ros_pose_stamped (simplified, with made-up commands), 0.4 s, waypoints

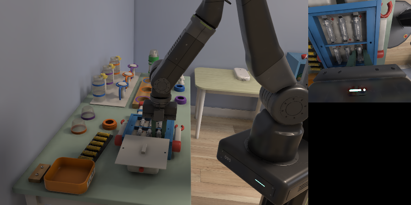R 327 -258 72, 0 0 -100, -78 62 0, 21. Base. Camera 776 386 585, -49 -75 -45, -85 53 4
pose: {position: {x: 0.3266, y: -0.2576, z: 0.0721}, orientation: {x: -0.433, y: 0.901, z: 0.001, w: 0.000}}
gripper: {position: 0.0212}
base: {forward: 0.0000, left: 0.0000, turn_left: 0.000}

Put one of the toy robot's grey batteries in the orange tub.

pose: {position: {x: 0.3270, y: -0.2575, z: 0.0724}, orientation: {x: -0.433, y: 0.901, z: 0.000, w: 0.000}}
gripper: {position: 0.0002}
base: {forward: -0.0002, left: -0.0001, turn_left: 0.000}
